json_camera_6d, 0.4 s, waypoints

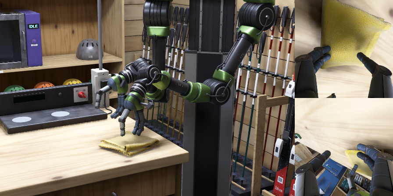R -162 48 1941, -40 89 -24, 75 46 48, 66, tips 0 -42 145, 12 41 146, -12 41 146. L -66 129 1879, -14 99 8, -60 -2 -80, 66, tips 0 42 145, 12 -40 146, -12 -41 147. Camera 1561, 0 -97 -26
{"right": {"position": [-0.162, 0.048, 1.941], "rotation": [-0.537, -0.008, 0.843, 0.745, 0.464, 0.479], "gripper": 0.066, "thumb": [0.000, -0.042, 0.145], "index": [0.012, 0.041, 0.146], "middle": [-0.012, 0.041, 0.146]}, "left": {"position": [-0.066, 0.129, 1.879], "rotation": [0.790, 0.160, -0.592, -0.598, -0.016, -0.801], "gripper": 0.066, "thumb": [0.000, 0.042, 0.145], "index": [0.012, -0.040, 0.146], "middle": [-0.012, -0.041, 0.147]}}

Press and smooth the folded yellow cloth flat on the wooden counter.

{"right": {"position": [-0.161, 0.048, 1.941], "rotation": [-0.537, -0.008, 0.843, 0.745, 0.464, 0.479], "gripper": 0.067, "thumb": [0.000, -0.043, 0.145], "index": [0.012, 0.041, 0.146], "middle": [-0.012, 0.041, 0.146]}, "left": {"position": [-0.063, 0.130, 1.882], "rotation": [0.790, 0.159, -0.592, -0.598, -0.014, -0.801], "gripper": 0.066, "thumb": [0.000, 0.042, 0.145], "index": [0.012, -0.041, 0.146], "middle": [-0.012, -0.041, 0.147]}}
